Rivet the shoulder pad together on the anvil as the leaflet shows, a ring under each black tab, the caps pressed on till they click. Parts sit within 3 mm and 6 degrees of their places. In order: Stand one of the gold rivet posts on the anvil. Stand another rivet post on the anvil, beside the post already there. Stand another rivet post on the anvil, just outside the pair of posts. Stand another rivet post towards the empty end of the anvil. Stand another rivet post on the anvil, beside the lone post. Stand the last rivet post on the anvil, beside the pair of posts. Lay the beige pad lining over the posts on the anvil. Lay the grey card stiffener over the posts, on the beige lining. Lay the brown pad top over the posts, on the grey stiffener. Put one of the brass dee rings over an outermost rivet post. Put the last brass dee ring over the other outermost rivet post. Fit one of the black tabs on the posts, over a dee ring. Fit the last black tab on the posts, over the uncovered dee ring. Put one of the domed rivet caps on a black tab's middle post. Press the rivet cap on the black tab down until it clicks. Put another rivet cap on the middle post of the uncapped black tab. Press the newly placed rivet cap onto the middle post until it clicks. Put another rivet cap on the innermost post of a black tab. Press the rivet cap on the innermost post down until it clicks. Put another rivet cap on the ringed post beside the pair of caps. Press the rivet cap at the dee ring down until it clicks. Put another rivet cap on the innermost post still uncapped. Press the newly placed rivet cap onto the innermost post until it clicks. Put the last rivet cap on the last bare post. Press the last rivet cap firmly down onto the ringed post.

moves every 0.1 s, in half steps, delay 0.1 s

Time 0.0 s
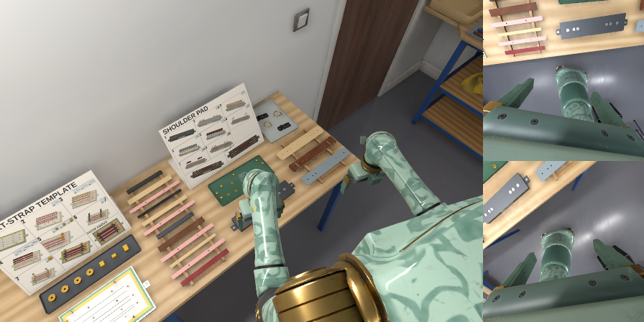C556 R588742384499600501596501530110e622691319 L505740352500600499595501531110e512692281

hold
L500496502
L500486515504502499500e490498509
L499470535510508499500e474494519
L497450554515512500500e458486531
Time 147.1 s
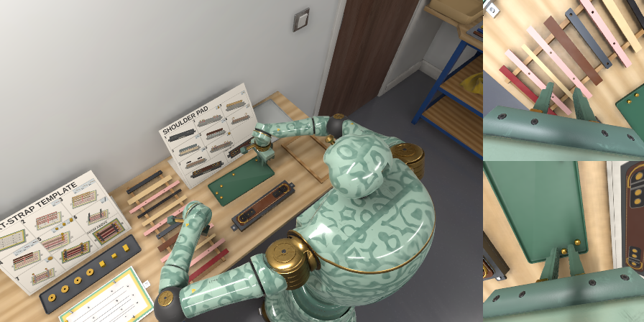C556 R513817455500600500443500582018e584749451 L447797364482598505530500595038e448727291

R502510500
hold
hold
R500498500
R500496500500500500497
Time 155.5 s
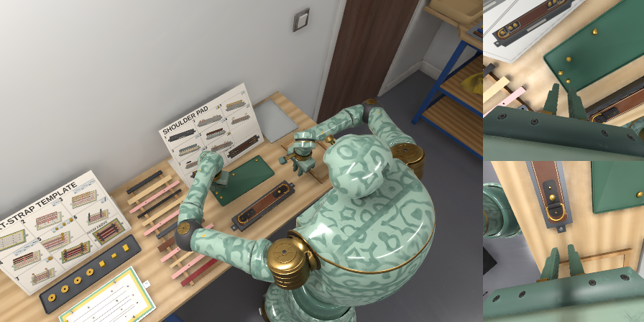C556 R551797432499600500439500579018e618740463 L466803420502600503595499468018e457741349

L517536549499554504500
R500500500 L506538525499538504500
L500534508499522502500
L498522499500510502500
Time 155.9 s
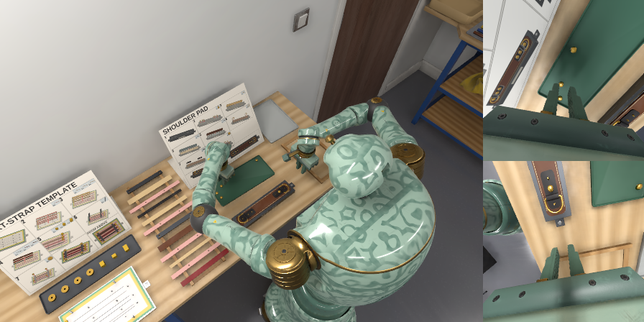C556 R552797433499600500439500579018e619740463 L469810429501600500579499439018e463744357

hold
hold
hold
L500514500
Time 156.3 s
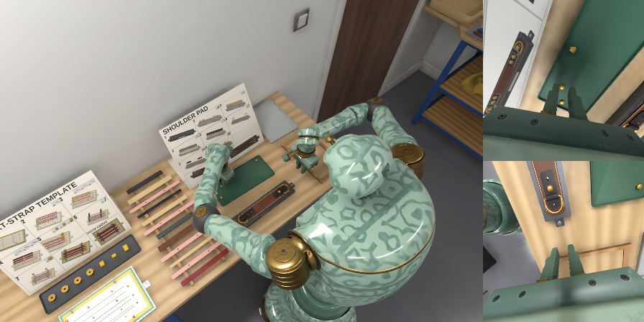C556 R552797433500600500439500579018e619740463 L469813429500600500576500435018e464746358

L498528500
L498528500
L500518500
hold
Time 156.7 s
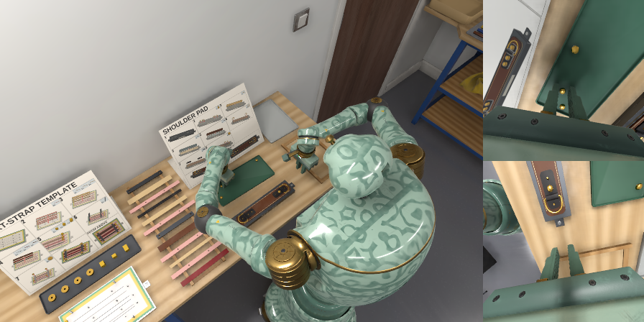C556 R552797433500600500439500579018e619740463 L469817429500600500576500435018e466748358

hold
L500500498
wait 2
L500498498
L500496498500500500497
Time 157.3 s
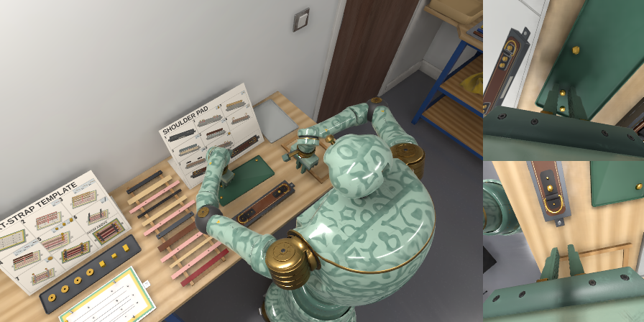C556 R552797433500600500439500579018e619740463 L469818429500600500576500436018e466748358

L500496500500500500496
hold
L502498500500500500497
hold
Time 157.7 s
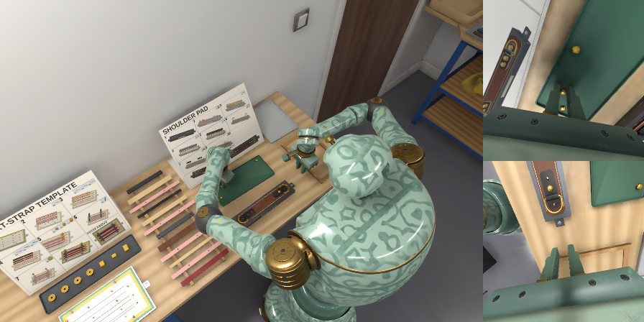C556 R552797433500600500439500579018e619740463 L469817429500600500576500436012e466748358

L500500500500500500497
L500500500
hold
hold
hold
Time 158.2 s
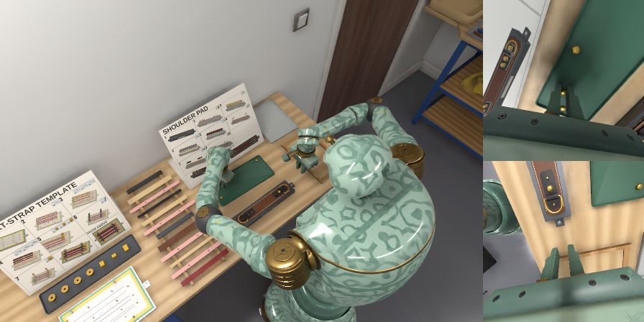C556 R552797433500600500439500579018e619740463 L469818429500600500576500436011e466748358

hold
L500488500500502502494e494488500
L500478500500502502494
L500466500500500500495
L505460495
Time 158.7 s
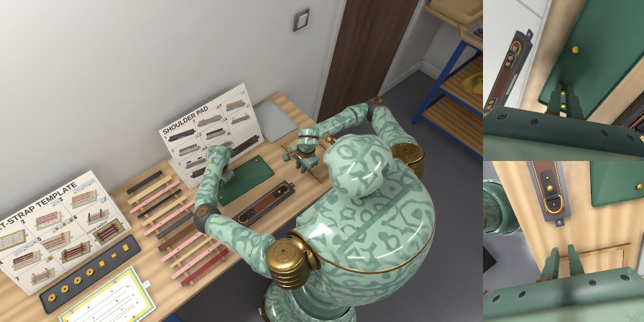C556 R552797433500600500439500579018e619740463 L469815429499600500576501435011e465746358

L514452482500504500500
L529450466500508500500
L549462442500510498500
L565480424498512499500
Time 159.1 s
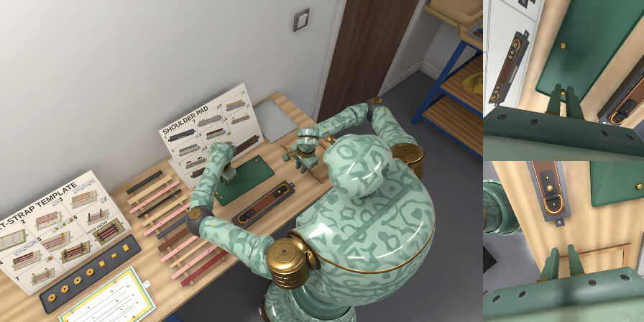C556 R552797433499600500439500579018e619740463 L475804422499600501573501432011e458741351

L573494412498512499500
L574498411498512499500
L572502416498512499500
L565504424498512499500
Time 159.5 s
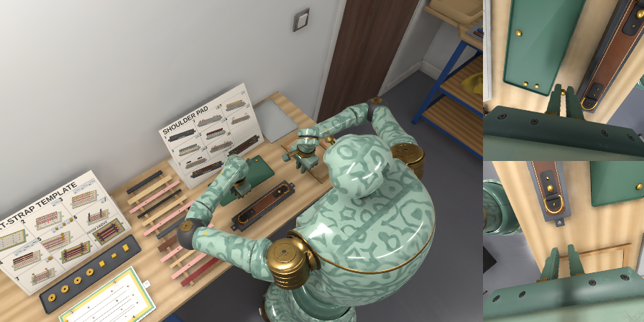C556 R552797433499600500439500579018e619740463 L488803407499600502567502426011e454741344

L556508436498510499500
L544514448498508499500
L529524468498506499500
L513526486
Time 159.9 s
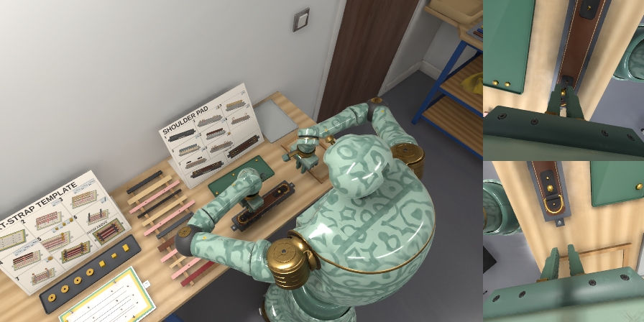C556 R552797433500600500439500579018e619740463 L499805394499600501562501422011e453743339

L503518495
hold
hold
hold
hold
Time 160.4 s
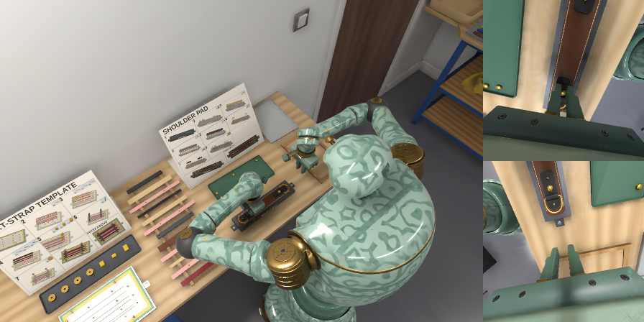C556 R552797433500600500439500579018e619740463 L499809393500600500562500421011e454745338

L493504498
L488510495
L491510496
L498506499
L502504500
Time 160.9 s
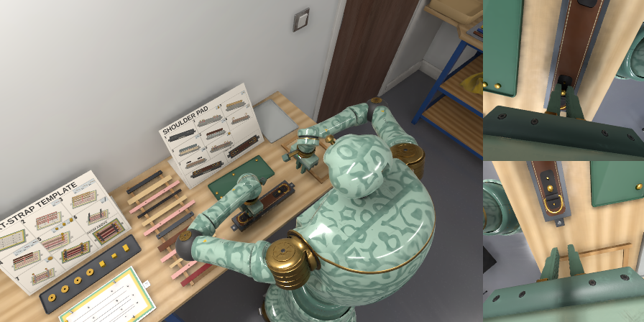C556 R552797433500600500439500579018e619740463 L498810393500600500562500421011e453746336

L502504500500500500510
L500502500500500500505
hold
hold
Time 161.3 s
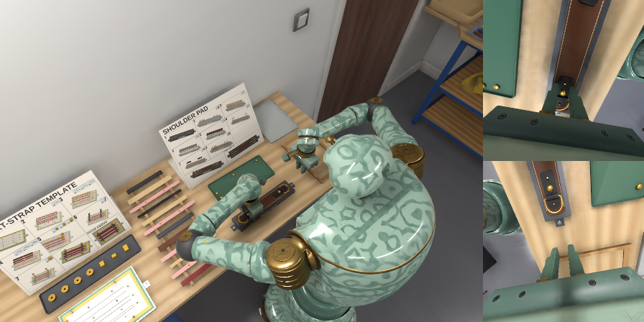C556 R552797433500600500439500579018e619740463 L498811393500600500562500421021e454746336

hold
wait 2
L500492498
L499484496
L497486497
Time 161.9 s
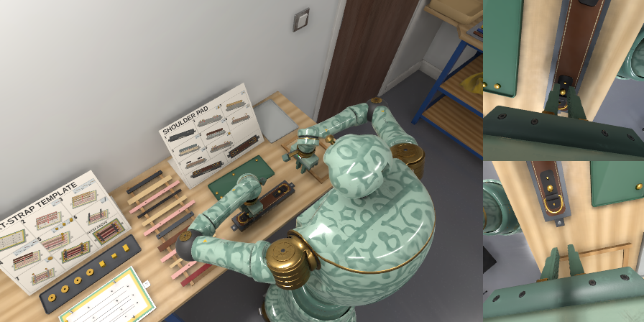C556 R552797433500600500439500579018e619740463 L497809393500600500562500421016e453745336

L495494497
L497498497
hold
hold
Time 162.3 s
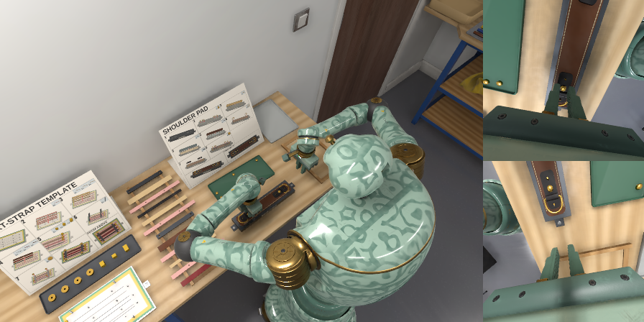C556 R552797433500600500439500579018e619740463 L497809392500600500562500421016e453745336

L500498500500500500484
hold
hold
hold
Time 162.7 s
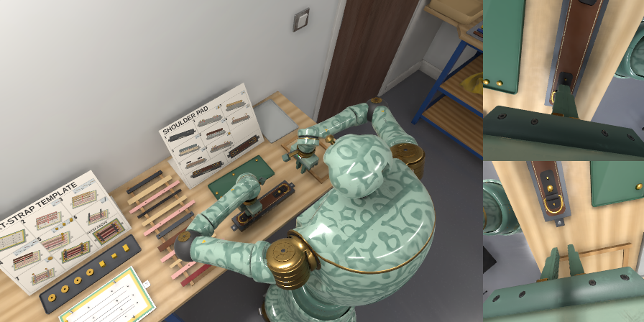C556 R552797433500600500439500579018e619740463 L497809392500600500562500421000e453745336

L500502498
L500506498
L502512500
L502516500
L501518498
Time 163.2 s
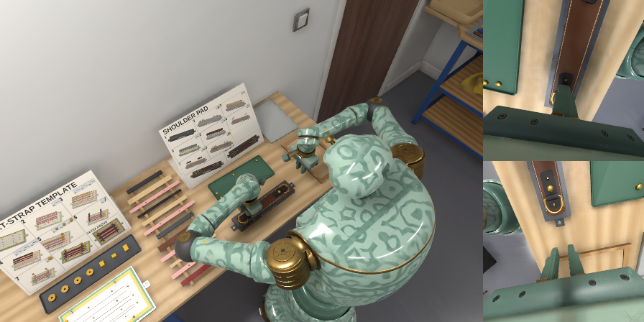C556 R552797433499600500439500579018e619740463 L497810392500600500561500421000e453745336

L500518498
hold
hold
hold
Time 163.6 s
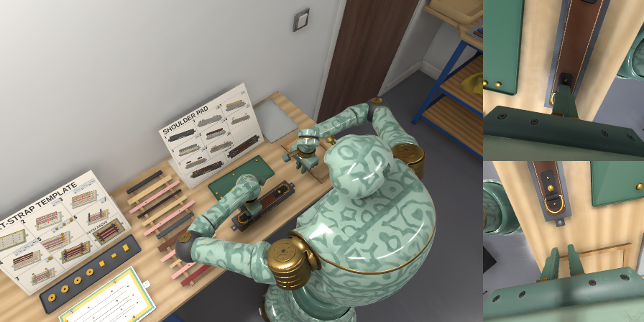C556 R552797433499600500439500579018e619740463 L497810392500600500561501421000e453746335

L501508498
L502500500
L502492500
L500482500500500500518
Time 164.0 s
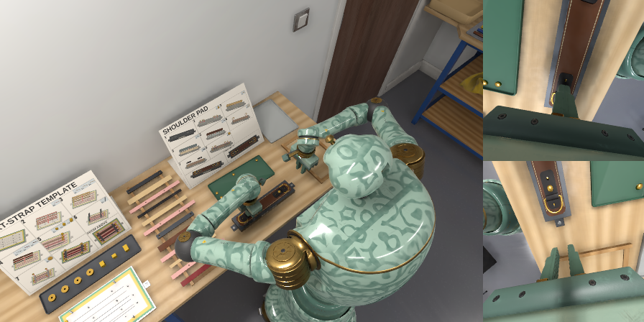C556 R552797433500600500439500579018e619740463 L497810392500600500562500421000e453745336

L495474503500502500500
L485472512
L468478527500508500500
L449486544500516500500
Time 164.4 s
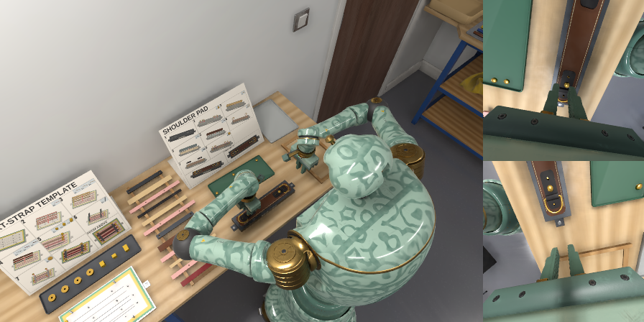C556 R552797433499600500439500579018e619740463 L493804395500600500559500419018e452742337

L434494556500522500500
L425498564502524500500
L425504562502524500500
L430510557502522500500
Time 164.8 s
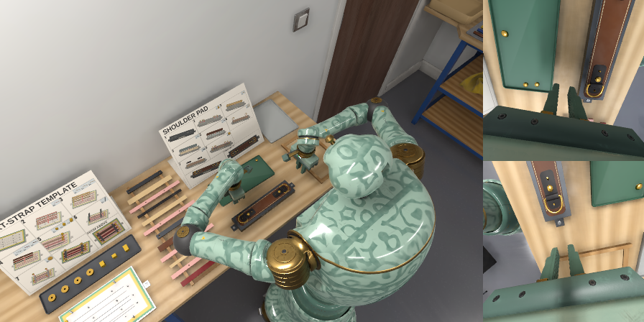C556 R552797433500600500439500579018e619740463 L478804408501600500545500411018e453741340

L447522544500518502500
L464532530500514502500
L484536517502510501500
L495532505502506501500
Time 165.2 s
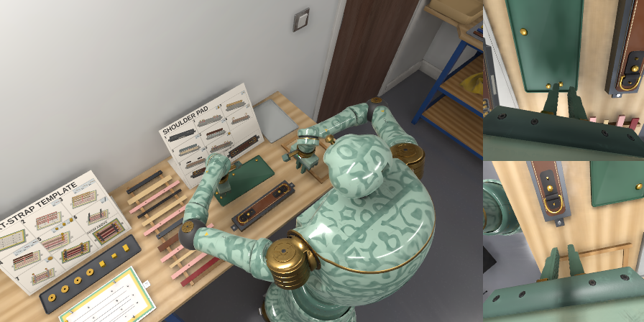C556 R552797433500600500439500579018e619740463 L470810415501600499535499406018e456744344

L500518500
hold
hold
L501500498
L501504498
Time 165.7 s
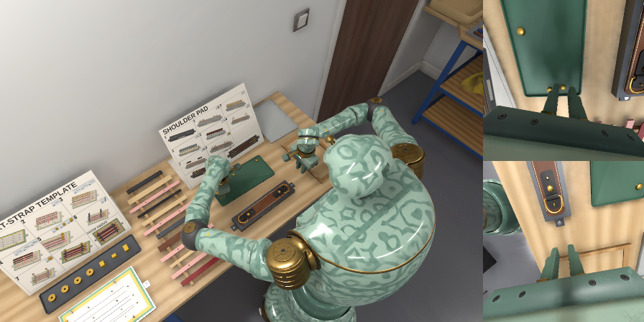C556 R552797433499600500439500579018e619740463 L470812415500600500534500406018e456746344

L500516500
L500526500
L500524500
L500512500
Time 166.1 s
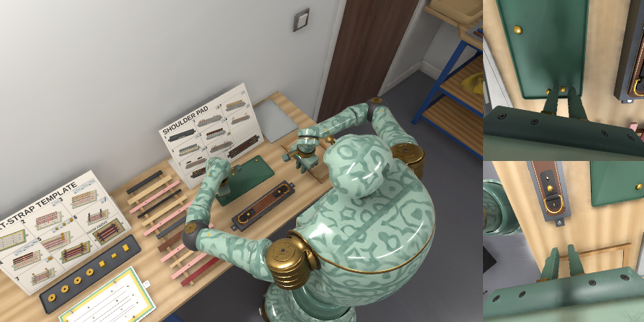C556 R552797433500600500439500579018e619740463 L470816415500600500534500406018e457747344

hold
L502500500
L502500500500502500497
hold
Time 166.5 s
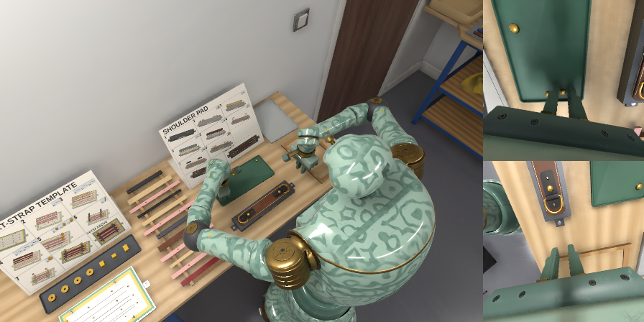C556 R552797433500600500439500579018e619740463 L470817415500600500534500406018e458748345

L500498498500500500497
hold
L500498500500500500497
hold
